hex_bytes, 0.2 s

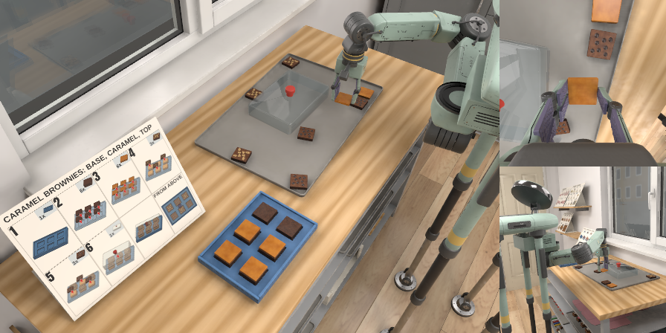R 308 905 1136, 0 100 0, 89 0 -45, 49. Base. Camera 989, 0 74 67, 100 0 0

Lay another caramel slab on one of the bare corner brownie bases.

6088087568058018319ED800800800
